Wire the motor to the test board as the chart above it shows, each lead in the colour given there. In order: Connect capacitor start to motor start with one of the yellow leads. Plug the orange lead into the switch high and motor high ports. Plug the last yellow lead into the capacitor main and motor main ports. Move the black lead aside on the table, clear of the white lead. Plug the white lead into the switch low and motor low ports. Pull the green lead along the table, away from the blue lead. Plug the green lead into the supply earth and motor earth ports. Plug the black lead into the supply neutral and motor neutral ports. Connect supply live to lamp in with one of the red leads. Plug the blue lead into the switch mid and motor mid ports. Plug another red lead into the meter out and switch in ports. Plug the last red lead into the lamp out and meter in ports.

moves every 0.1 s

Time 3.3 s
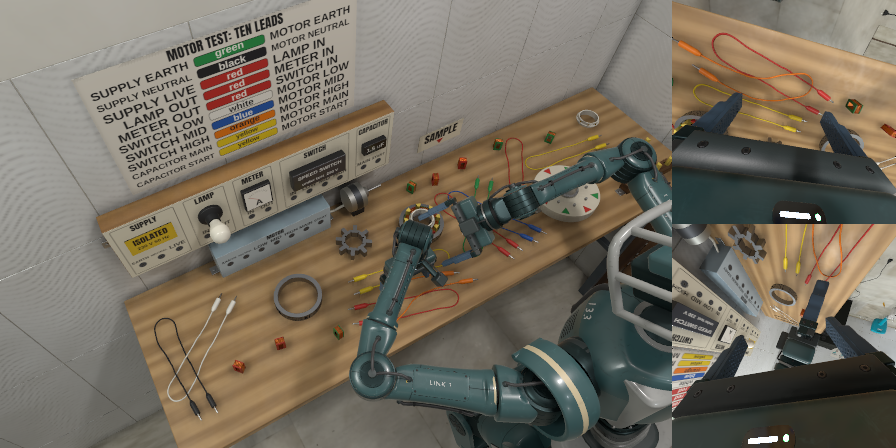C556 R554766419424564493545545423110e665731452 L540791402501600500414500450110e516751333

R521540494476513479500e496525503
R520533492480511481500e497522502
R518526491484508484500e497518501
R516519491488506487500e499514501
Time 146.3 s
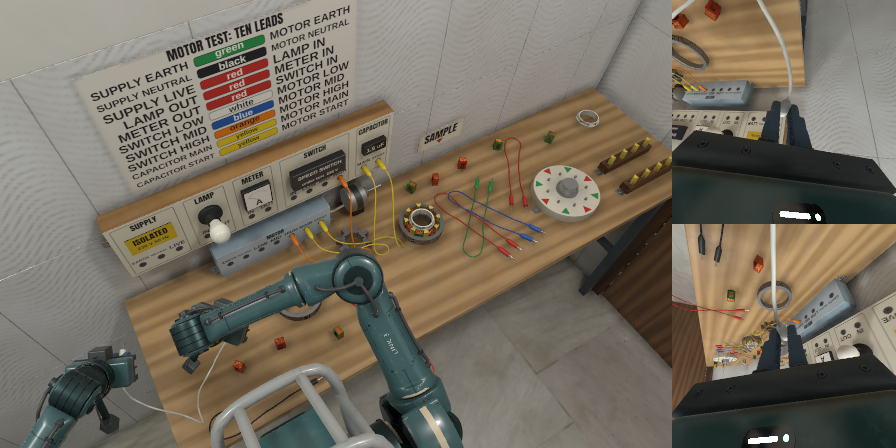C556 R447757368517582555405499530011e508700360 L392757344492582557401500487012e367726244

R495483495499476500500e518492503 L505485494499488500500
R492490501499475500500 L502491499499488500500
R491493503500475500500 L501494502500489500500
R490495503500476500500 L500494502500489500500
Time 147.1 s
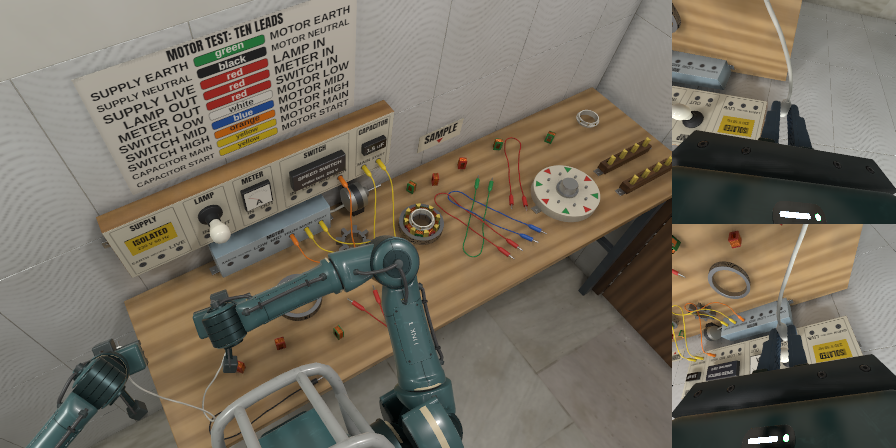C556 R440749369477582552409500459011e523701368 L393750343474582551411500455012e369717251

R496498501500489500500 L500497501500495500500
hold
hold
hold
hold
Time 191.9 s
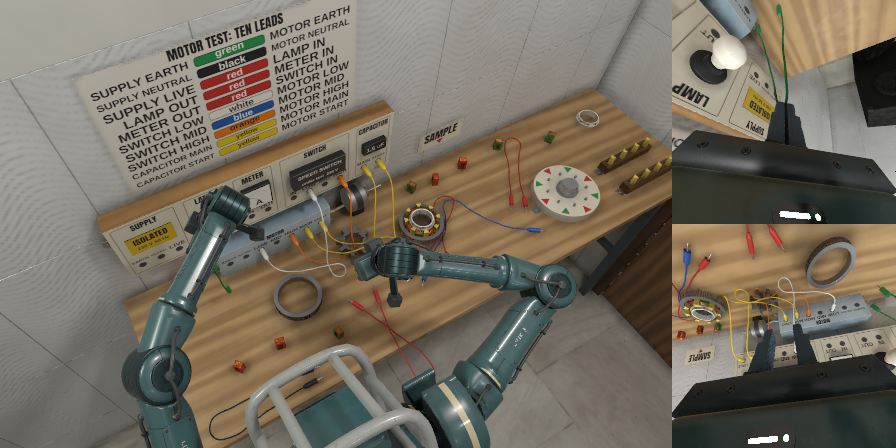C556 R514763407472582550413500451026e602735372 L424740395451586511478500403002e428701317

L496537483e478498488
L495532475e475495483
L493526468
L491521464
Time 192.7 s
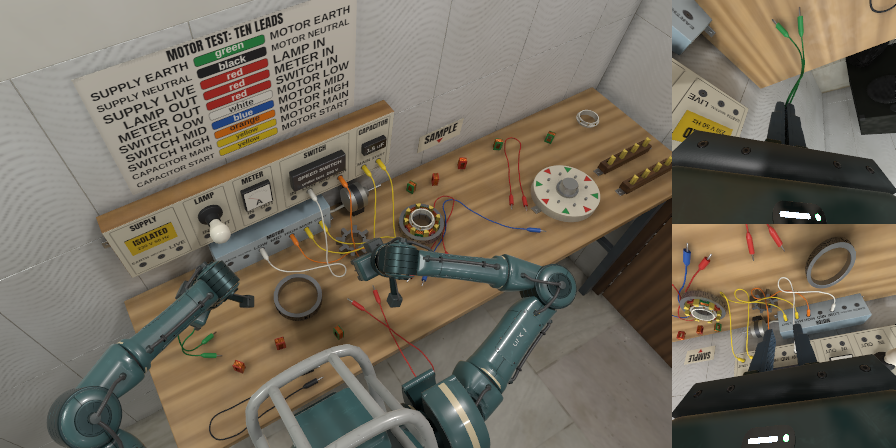C556 R514763407472582550413500451026e602735372 L418762369452587512478501403002e406698299

L491523465498500497500
L492526467499500496500
L492529469498500494500
L493531470498500493500
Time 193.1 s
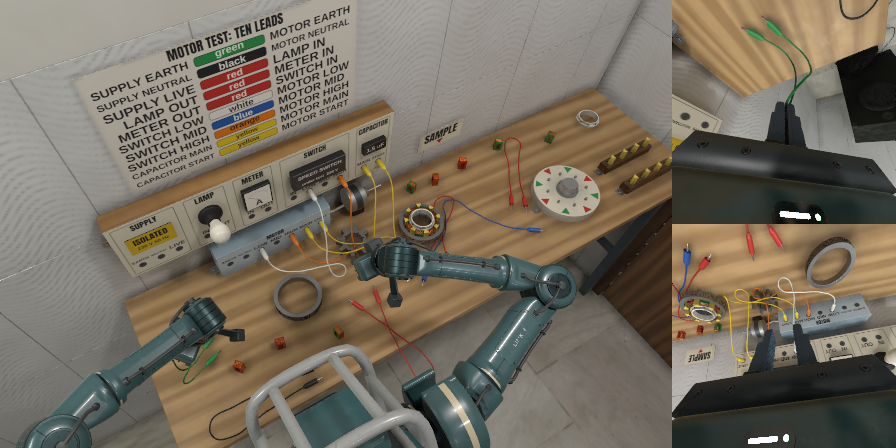C556 R514763407472582550413500451026e602735372 L415773354458590510478500402002e397701289

L494533472498500492500
L494535473498500492500e481515483
L494535475498500492500e480520483
L495535476497500491500e475531482
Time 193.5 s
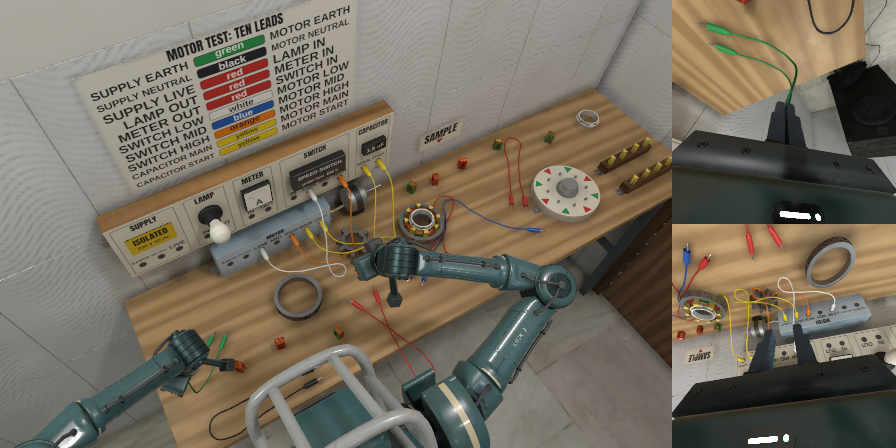C556 R514763407472582550413500451026e602735372 L412788342468595508478500402002e388708281

L494537477497500491500e475537482
L494537478498500491500e478538480
L495538480498500490500e482534479
L496539483498500489500e486534481
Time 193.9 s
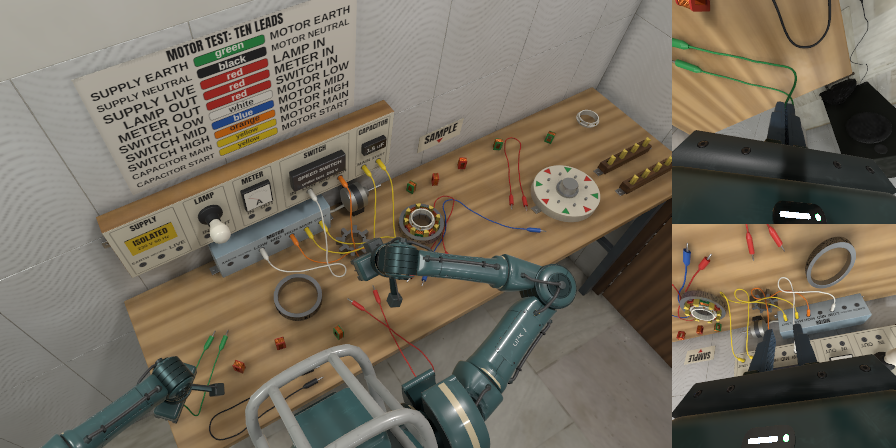C556 R514763407472582550413500451026e602735372 L411802334480598504478500402002e379724273

L496540484497500489500e488534482
L496539485497500490500e491531484
L497531488498500492500e494526486
L498522491499500494500e496520487
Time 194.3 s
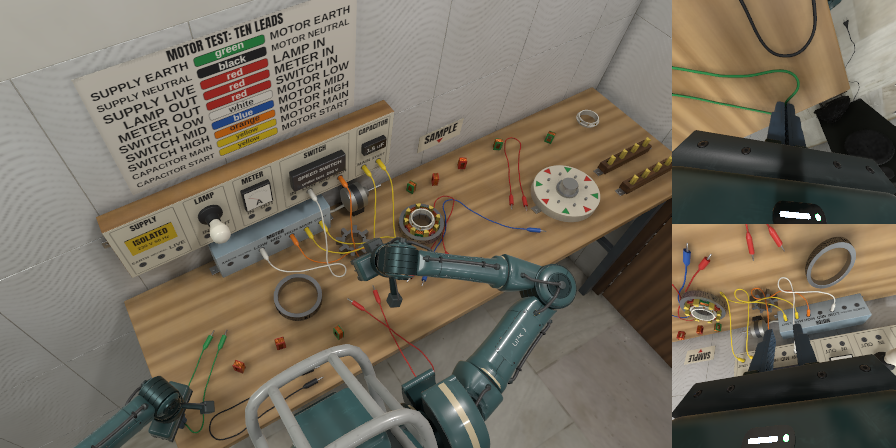C556 R514763407472582550413500451026e602735372 L409820327497600500478500402002e375737266

L499512495e498511493
L499504498500500499500
hold
hold
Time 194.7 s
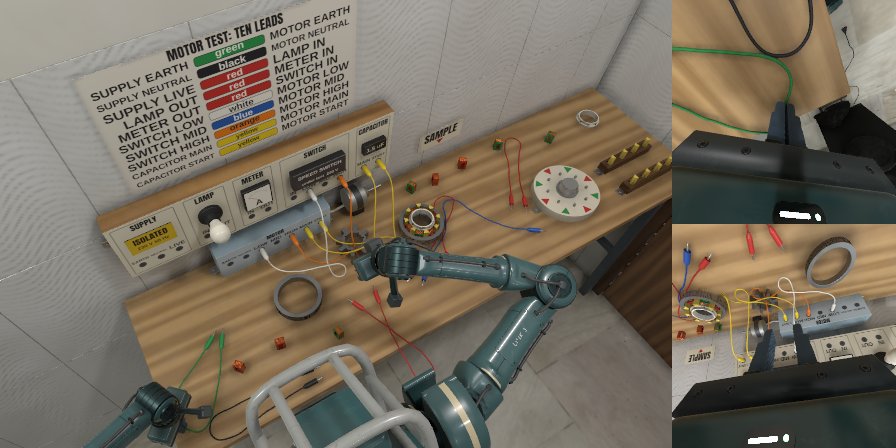C556 R514763407472582550413500451026e602735372 L409822325500600500478500403002e374740264

hold
hold
hold
hold
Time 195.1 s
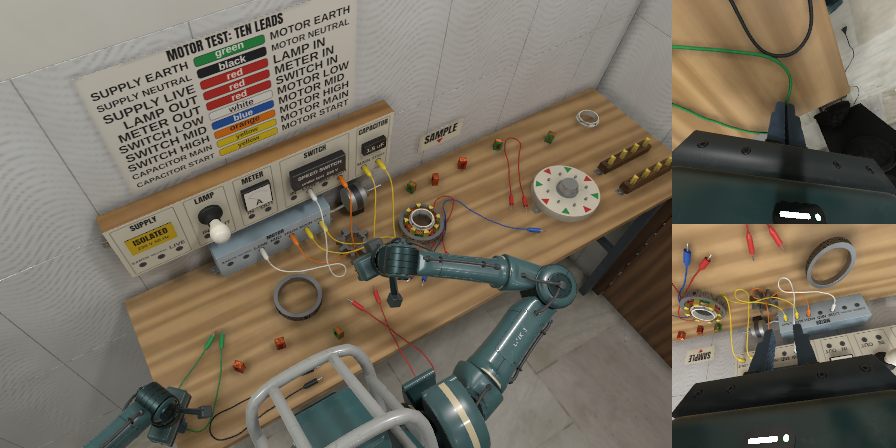C556 R514763407472582550413500451026e602735372 L409822325500600500478500403002e374740264

hold
L500500500500500500500
hold
hold
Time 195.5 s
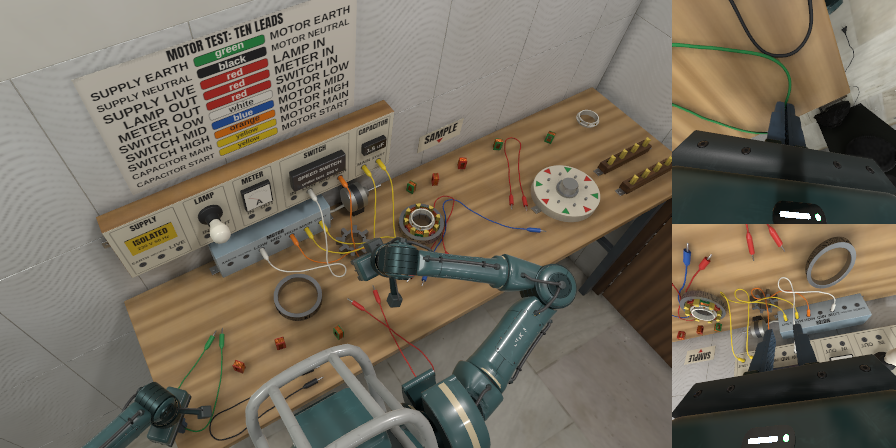C556 R514763407472582550413500451026e602735372 L409822325500600501478501403002e374740264

hold
L500500500
hold
hold
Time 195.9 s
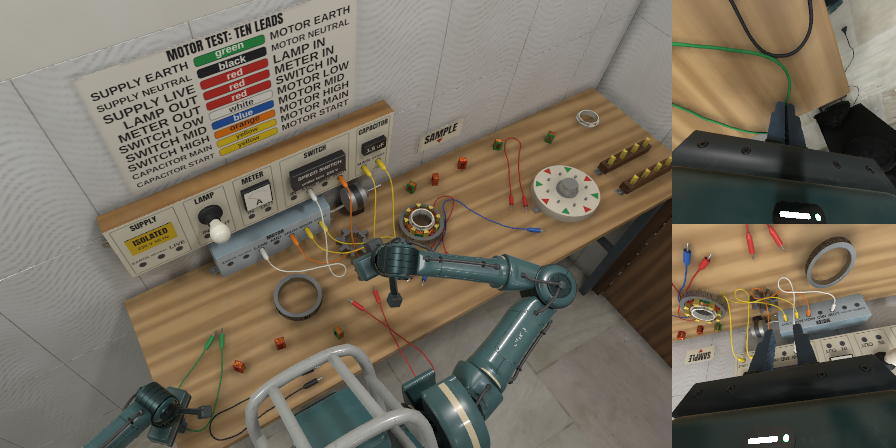C556 R514763407472582550413500451026e602735372 L409822325500600500478500403002e374740264

hold
R495502497 L500500500500500500524
R490504493
R484507489
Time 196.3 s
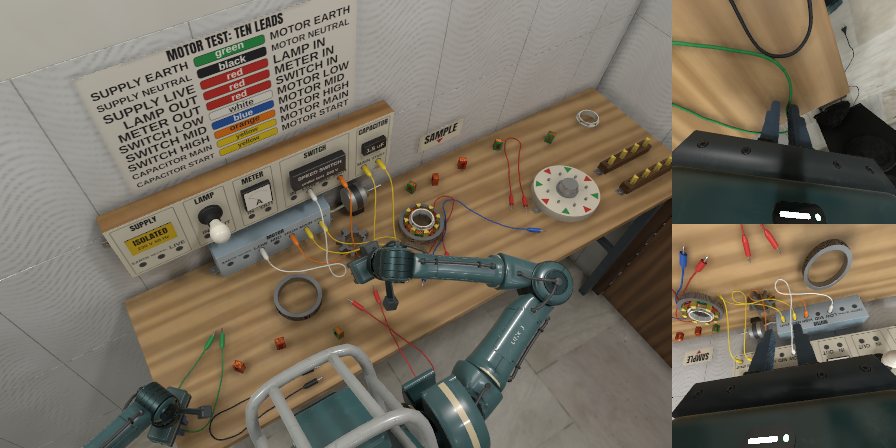C556 R511764405472582550413500451026e601734374 L409822325500600500478500403017e374740264

R480508486 L500499500
R478509485 L500490500
R478509485 L500478500
R478509485 L500466503500504501500
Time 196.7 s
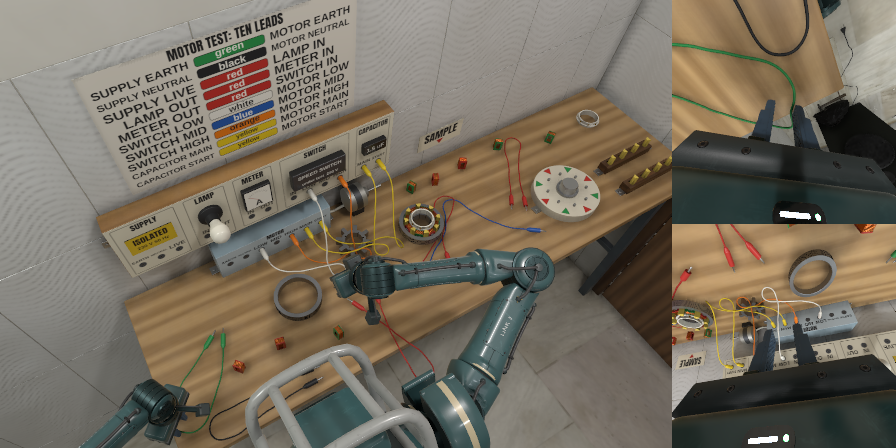C556 R501768398472582550413500451026e592731379 L409816325500600501477501403026e374739262

R478509485 L499460507500510503500
R477509485e474490512 L499468512501516505500
R478509485e473489510 L499480516502521507500
R478508485 L498489518504523508500
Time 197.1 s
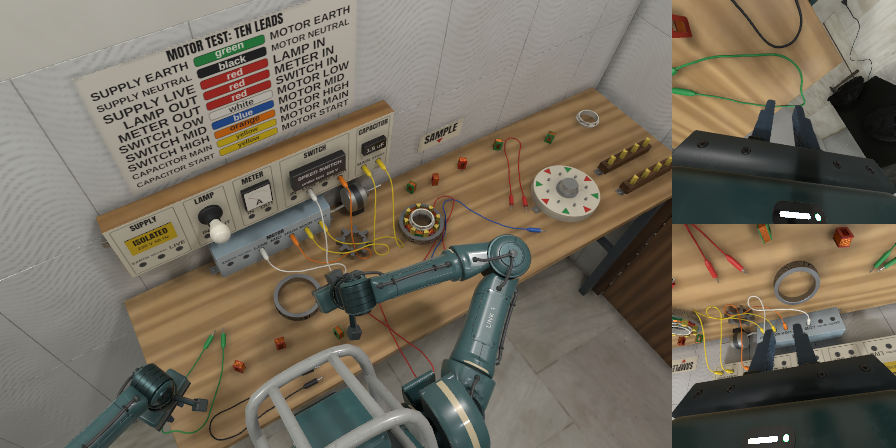C556 R492772392472582550413500451026e581727384 L408804331492600504453500412026e375733264

R478508485 L499492519505524507500e503492511
R477509485 L499495519505524506500
R477509486 L499496519505523506500
R477509486 L499497519506523506500
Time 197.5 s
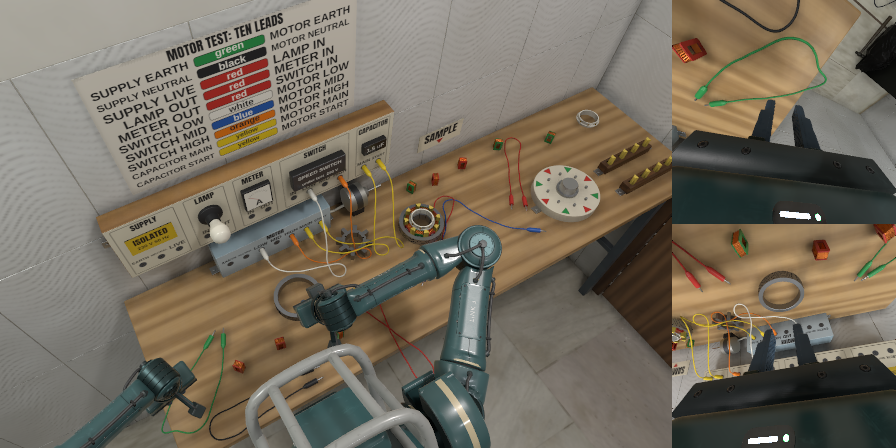C556 R482776385472582550413500451026e567725388 L408801339486598515425500433026e376731268

R478509485 L500497520507524505500
R478509485 L501497519507524504500
R478508485 L501498519507523504500
R478509485 L501498519508523503500e500501497
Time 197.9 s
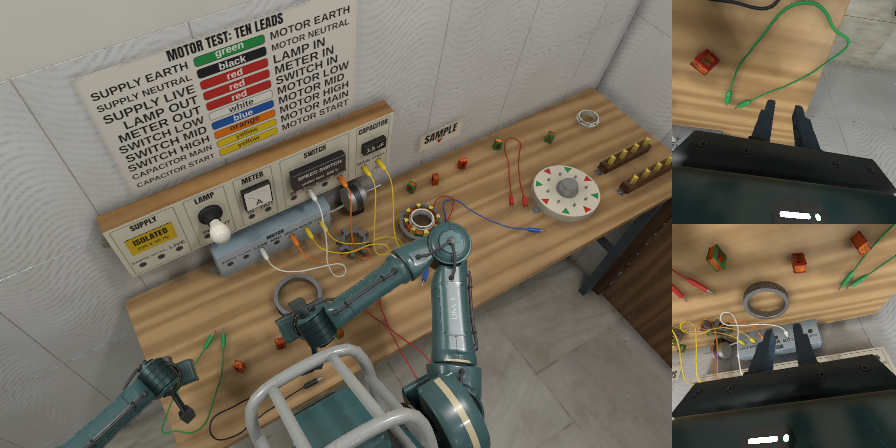C556 R472780378472582550413500451026e553725390 L408801348488595530407500464026e376732268

R477509485e467497498 L501498520508524502500
R477509485501499500500e467498497 L502498520509523502500
R477508485 L503500520509523501500
R478509485 L503501521508524500500
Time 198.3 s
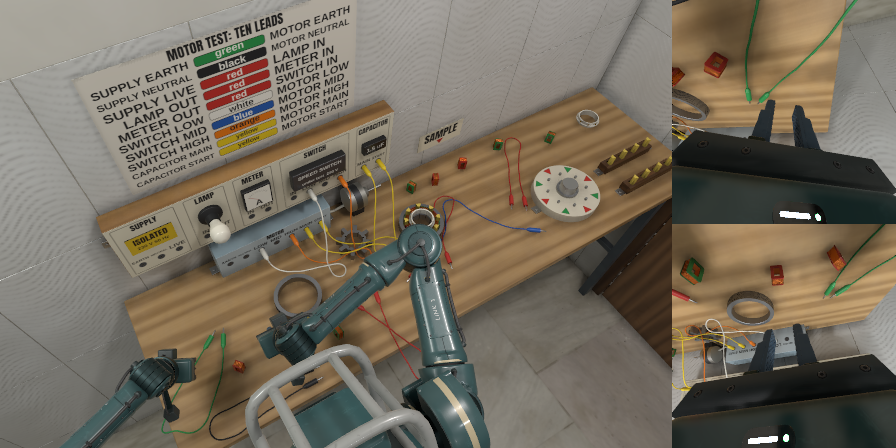C556 R462784372472582550413500451026e539725389 L409800356500590544400500498026e375734267

R477509485 L504502521508524500500
R477509485 L505504522509523499500
R478508486 L506509524508522498500
R482507488 L509521528506518498500
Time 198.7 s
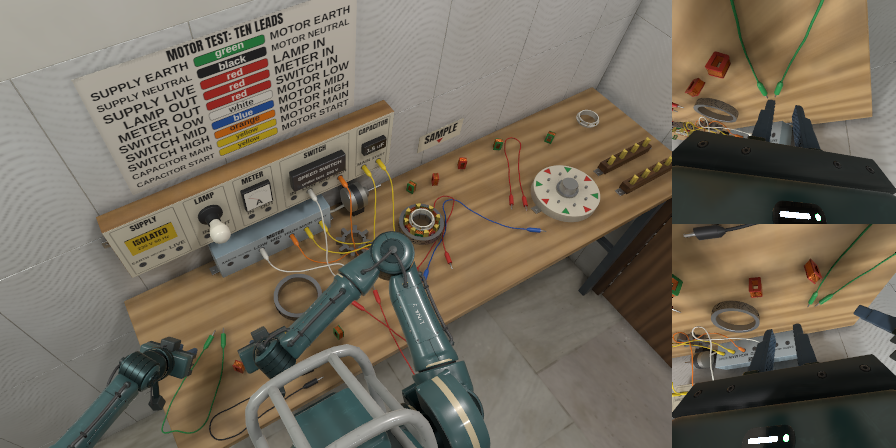C556 R453788365472582550413500451026e526727386 L411803367517584552405501531026e375738269

R487505492 L511532530504512499500e504512530
R494503496 L510531524502506500500
L508524516
L504513508
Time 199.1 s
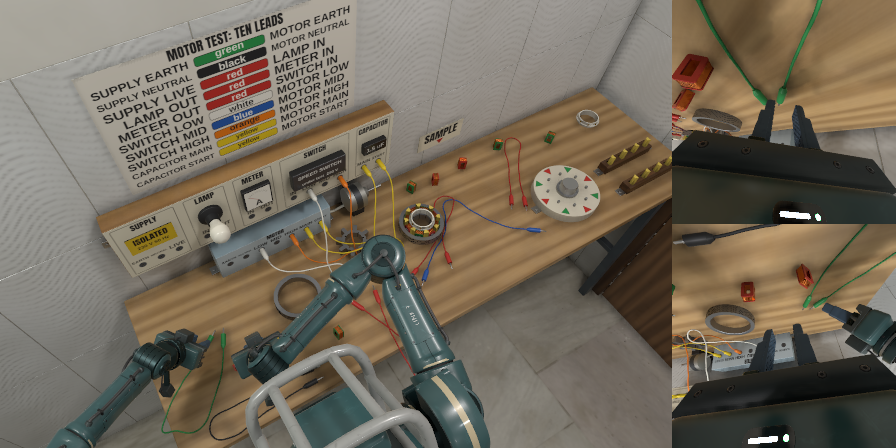C556 R450789364472582550413500451026e521729384 L415815376522582552408501539026e377743280

L501505503
hold
hold
L501501499
L501503499
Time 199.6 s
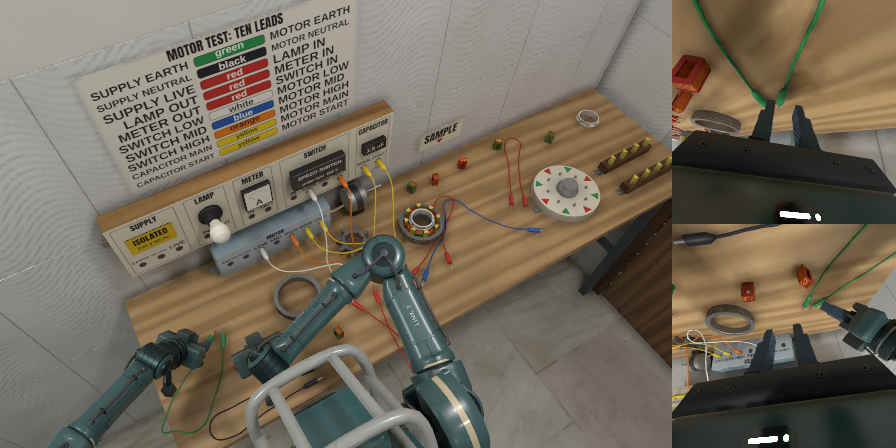C556 R450789364472582550413500451026e522729385 L415816376522582552408500538026e377744281

L501504499501499500500
L502505499
L502505499500499500500
L502505499500499500500
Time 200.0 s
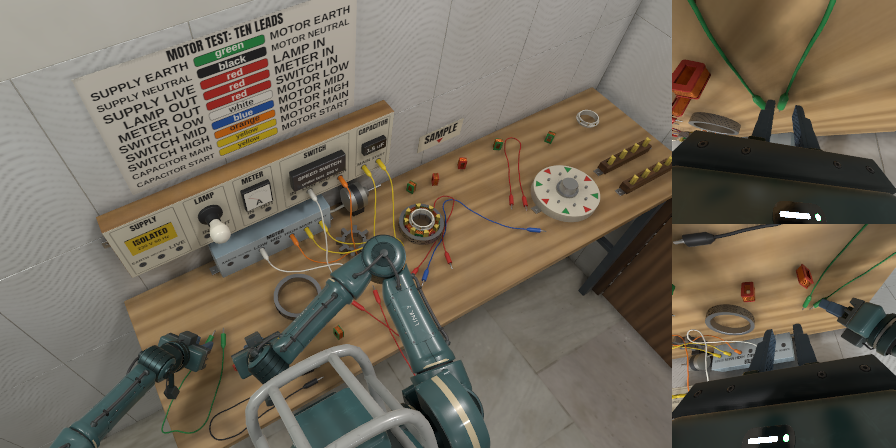C556 R450789364472582550413500451026e522729385 L416818376521582553407500537026e377744282

L501505500
L501505501500499500500
L501504503
L502504503
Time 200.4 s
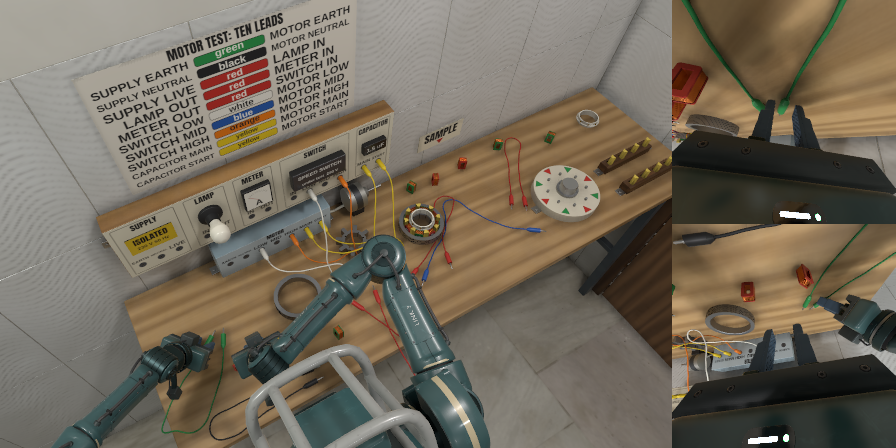C556 R450789364472582550413500451026e522729385 L416820376521582553407500536026e377745283

L502504503
L502503503
L502503504
L501503504
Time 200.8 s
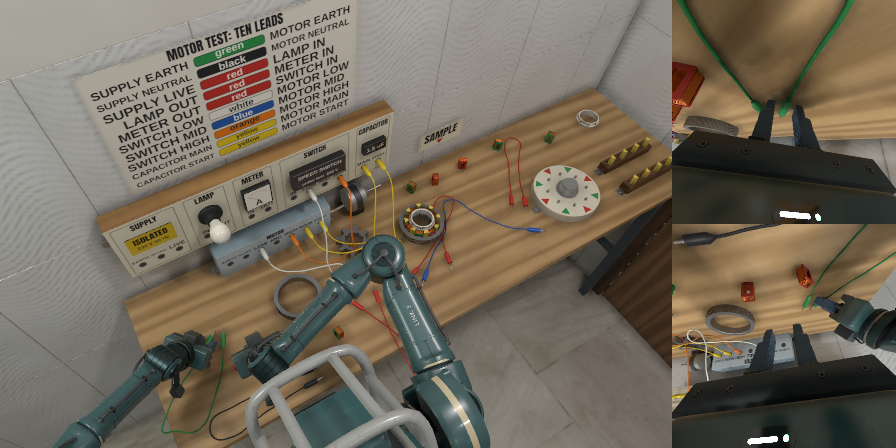C556 R450789364472582550413500451026e522729385 L417821378521582553407500536026e378746284

L501503504
L501503504
L502504504
L500500500
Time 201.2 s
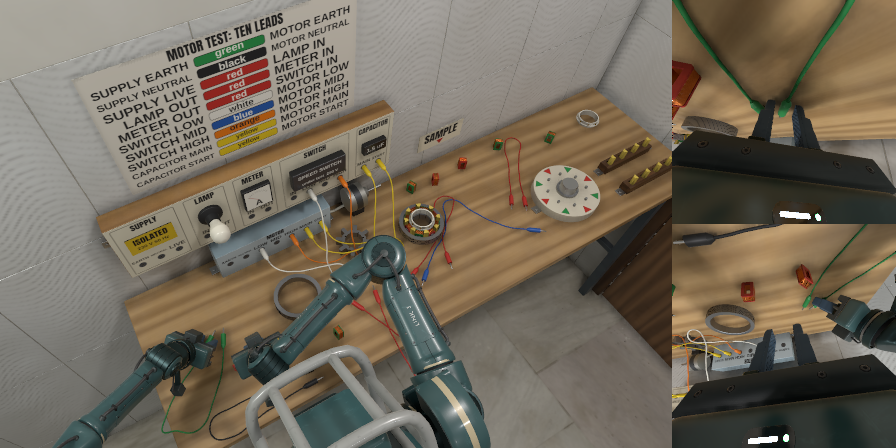C556 R450788363472582550413500451026e521728385 L417822378521582553407500536025e378747286

L500501500
hold
hold
hold
hold
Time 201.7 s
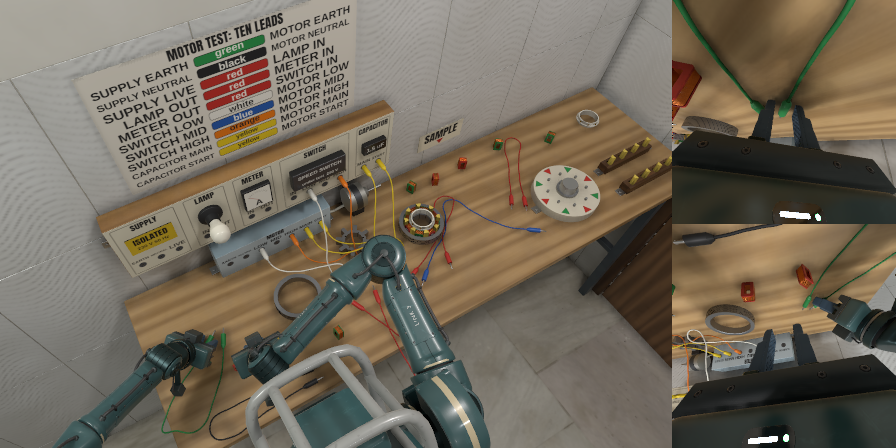C556 R450789364472582550413500451026e522729385 L417822378521582553407500536026e378747286

L500501500500500500474
hold
hold
hold
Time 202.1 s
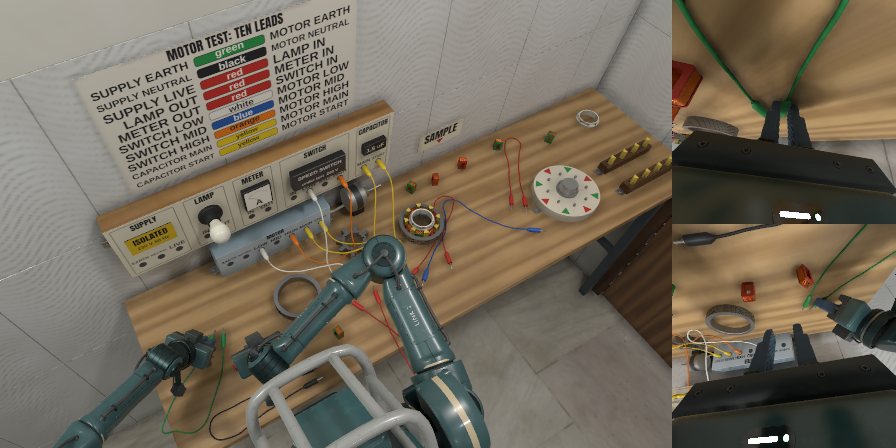C556 R450789364472582550413500451026e522729385 L418822378521582553407500536012e378747285

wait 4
L499500500
R495502500500503500500 L499492500
R488504500500507500500 L499480500
R479507500500511500500 L495467497501500500500
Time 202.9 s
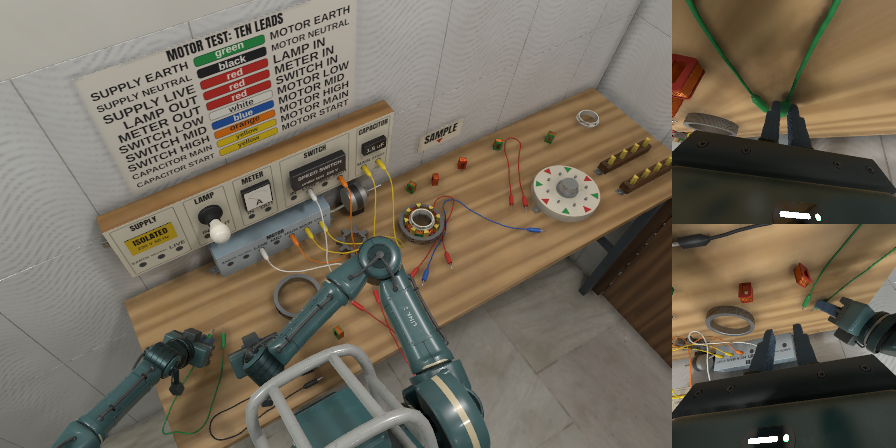C556 R448789364474582551411500455026e518729383 L417818378521582553407500536012e378745284

R473509500500515500500 L487459492
R470511500500518500500 L474465485500501500500
R469513500500518501500 L463476479e492493463
R470518504501517501500 L457485475e494497463
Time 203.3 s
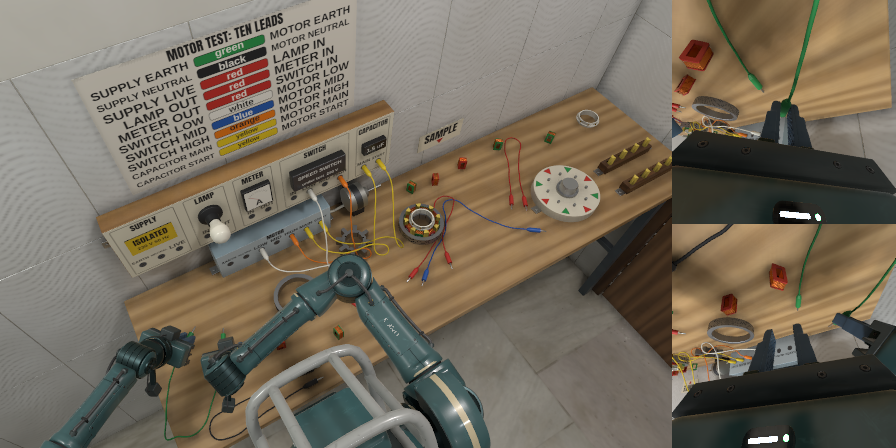C556 R436794364488582556402500478026e503734375 L407804372521582554407500537012e375741272

R471524510501516500500 L455488475500501500500
R479532517500511500500 L462492479
R489537524500505501500e495520497 L471495484500501500500
R496534524500501501500 L484498491
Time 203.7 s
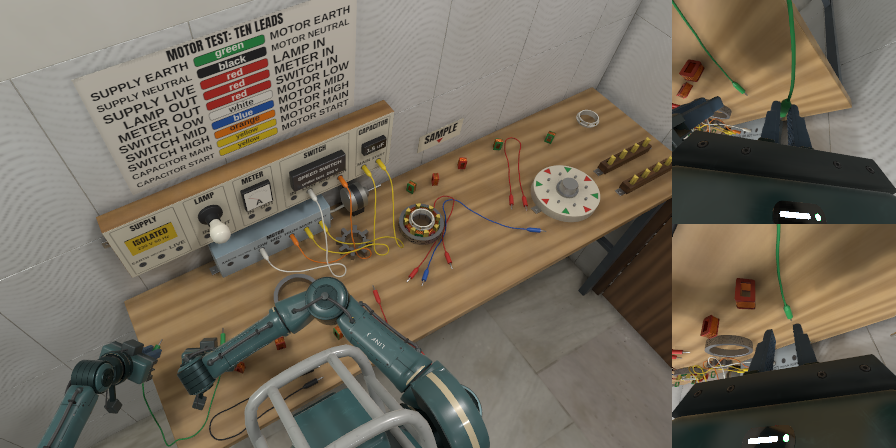C556 R427807370498582557400501495026e495744369 L391800363522581554407500538012e374742259

R499526519
R500515510
R500505504
hold
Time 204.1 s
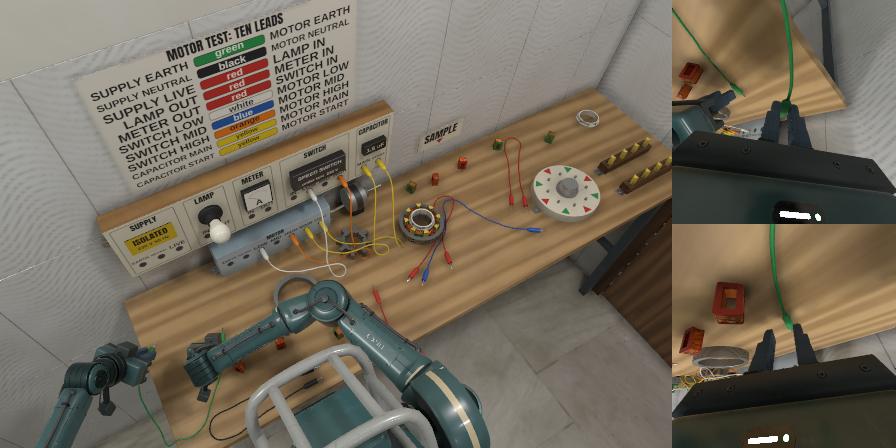C556 R427814376497582557400500495026e496748369 L389800362522582554408500538012e374742258

L500499500
R500500500
R499502501
R499504501
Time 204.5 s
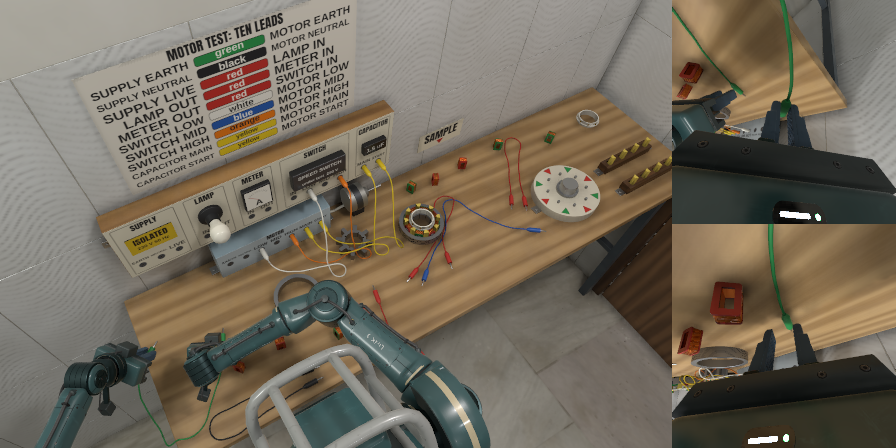C556 R426815376497582557400500495026e496748369 L389799362522582554408499538012e374742258

R498505502500499500500
R498505502
R498505502500499500500
R498505502500498500500
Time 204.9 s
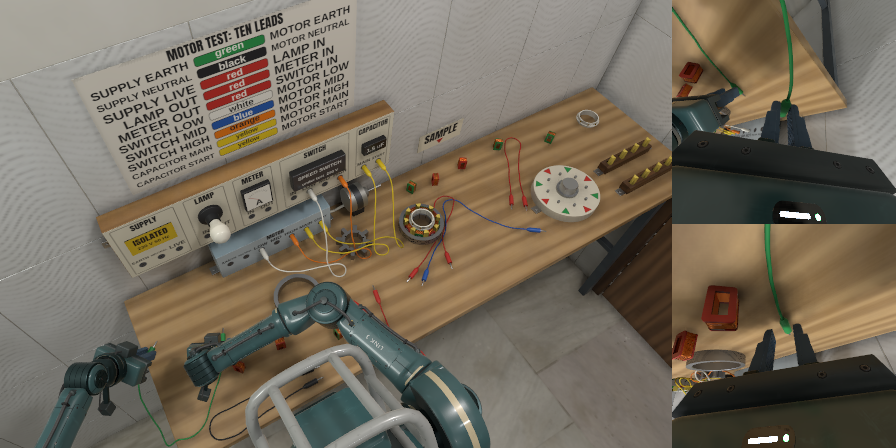C556 R426817377496582558400500493026e495749369 L389799362522582554408500538012e374742258

R498505503
R499505504
R499504503
R499504504
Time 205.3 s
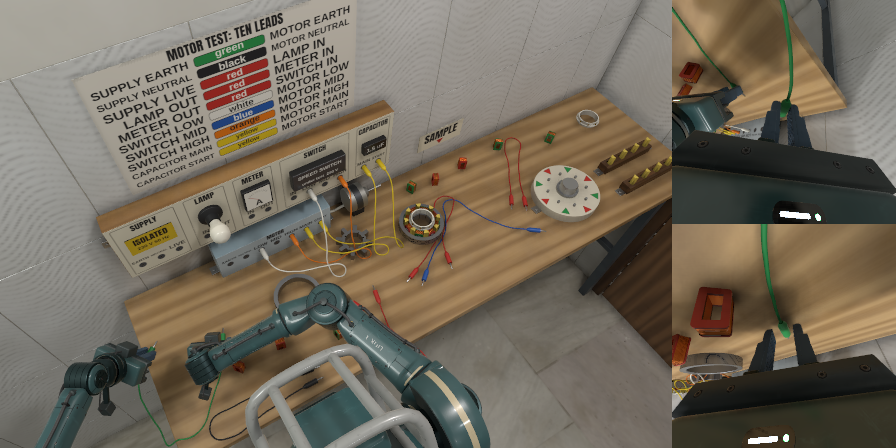C556 R425819378496582557400500492026e495750369 L389799362522582554408500538012e374742258

R499504504
R499504504
R500504504
R500504504499499500500
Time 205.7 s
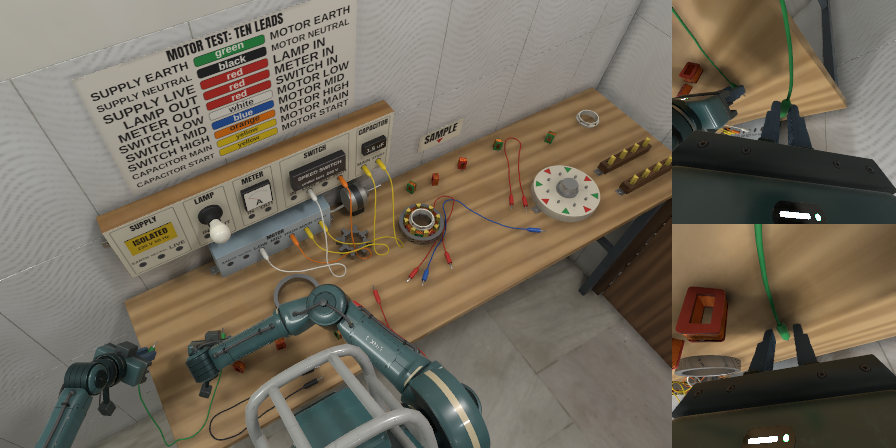C556 R425821380496582557400500492026e495752369 L389799362522582554407500538012e374742258

R500504505
R500503505500500500500
R500500500500500500500
hold
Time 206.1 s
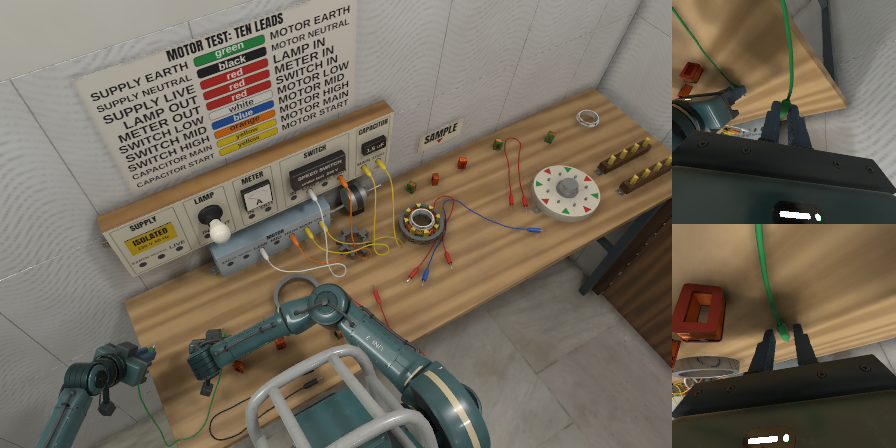C556 R425821380495582557400500491026e496752370 L389799362522582554407500538012e374742258

hold
hold
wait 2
R500500500500500500474
hold
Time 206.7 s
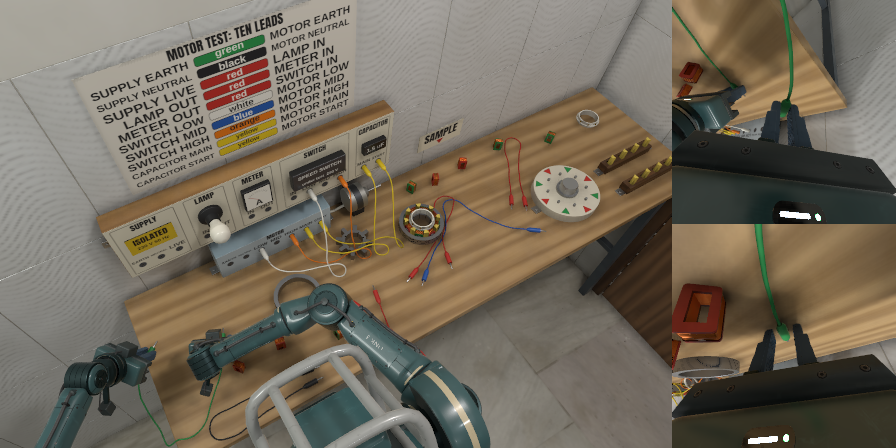C556 R425821381495582557400500492022e496752370 L389799362522582554408500538012e374742258

hold
R500500500
hold
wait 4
R500492500 L500497500
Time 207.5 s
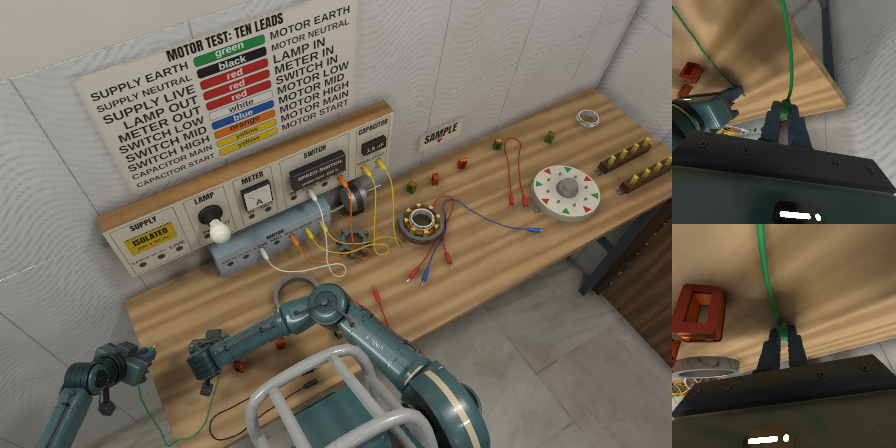C556 R425821381495582557400500492012e496752370 L389799362522582554408500538012e374742258

R500480500 L500493500
R500465500 L500485500
R500454500501500500500 L500479500
R500447500e505468502 L500472500
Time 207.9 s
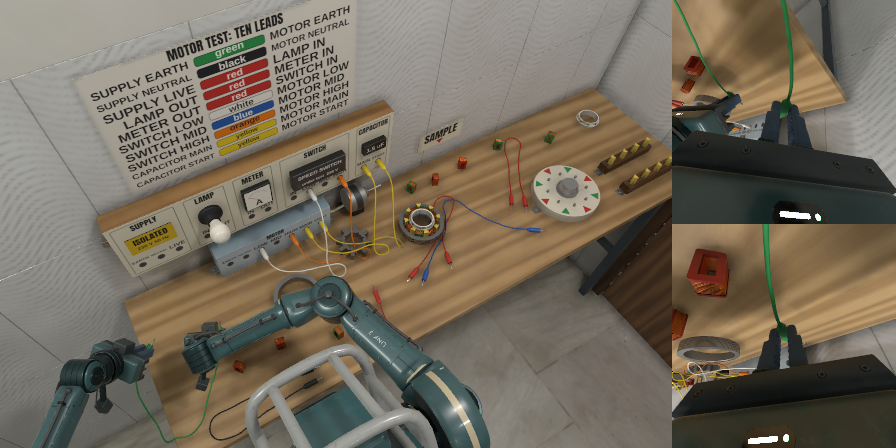C556 R425808380495582557400500491012e497745371 L389794362522581554407500538012e374741258

R500445500 L501466500
R500446500 L501462499
R501446500 L500459500
R501446501e504472496 L500458501500499500500e502485502
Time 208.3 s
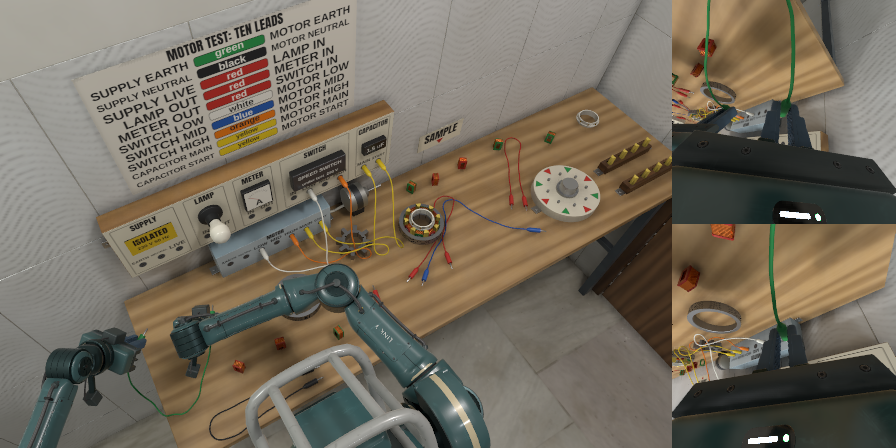C556 R425784380495582557400500491012e499733371 L389778362522582554407499538012e375737257

R502446502e505471495 L501458502500498500500e503483503
R505450505500497500500e510474499 L503459505500493500500
R509455510500494500500e517478505 L505462509500487500500
R512466513500492500500 L506470512500483500500
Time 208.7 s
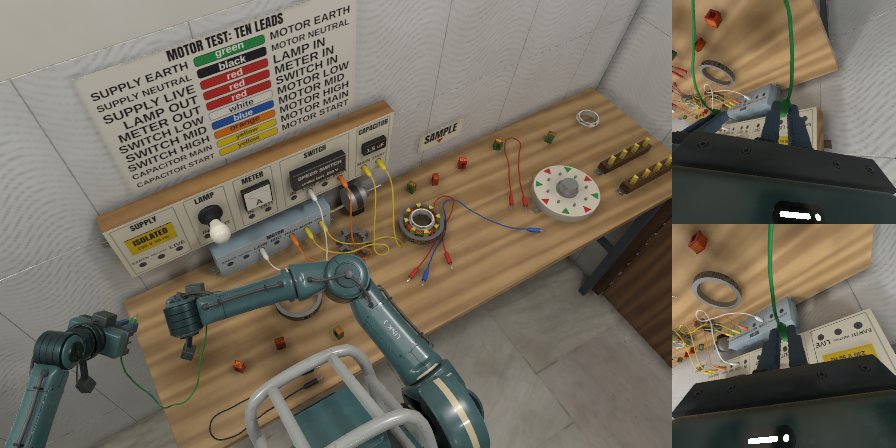C556 R427762382492582557401500487012e504721371 L390760364516582556404499528012e376729260

R514478514500492500500 L507479512500482500500
R513488513500491500500 L507487512500481500500
R513494514500491500500 L507491513500481500500
R514498514500491500500 L507494513500481499500
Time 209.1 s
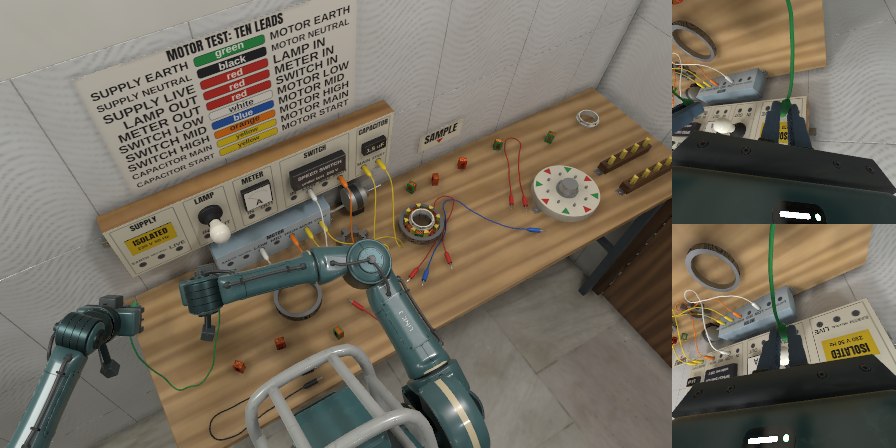C556 R433756388484582555403499474012e514719377 L393754370500582558400499501012e378723265

R514500514500492500500 L506495512501481499500
R513502514500492500500 L506497512501480500500e509484517
R513504514500491499500 L506497513500481500500e512481520
R512510516500491500500 L506499515500481500500
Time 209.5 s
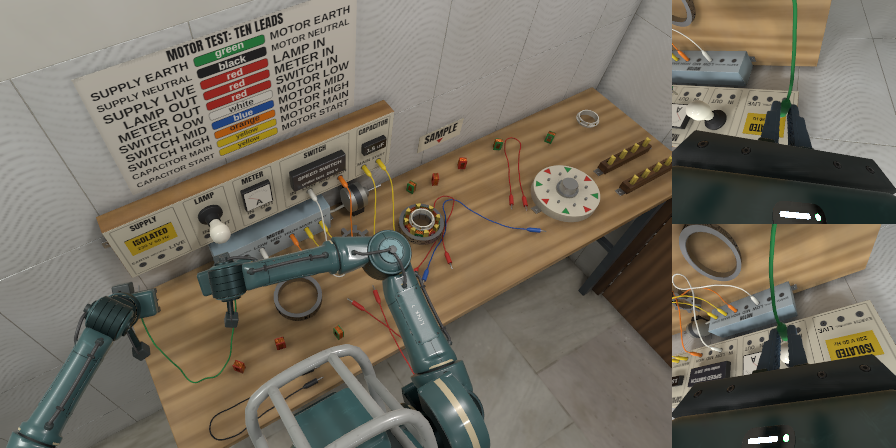C556 R438756395478582553408500462012e523720383 L396752375484582556404500472012e382716273

R511517518500491500500 L504502517500481500500
R507530518500493500500e518515511 L500509519500485500500
R501542518500495500500e510520509 L495515520500490500500
R496550517e502524507 L492519519501495500500
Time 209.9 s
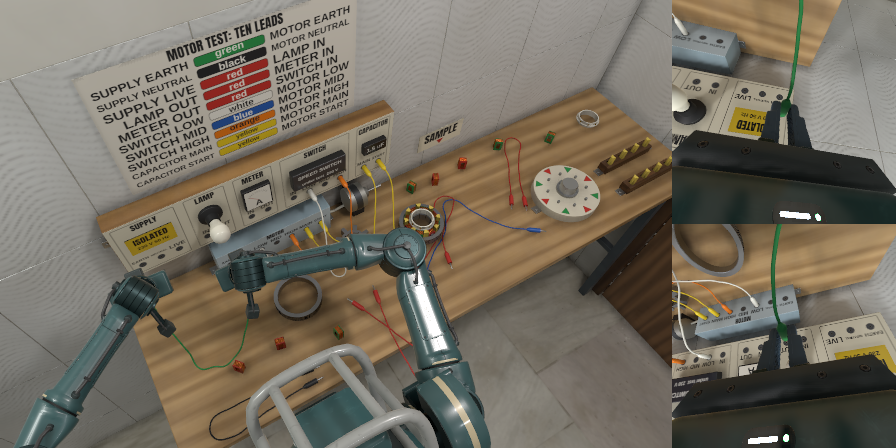C556 R441768403472582551412500452012e531727387 L396755383472582550413500452012e386713284

R493551516 L490521518501498500500
R490550516500500501500 L490523518
R488549519 L489526519
R486547523 L490529520
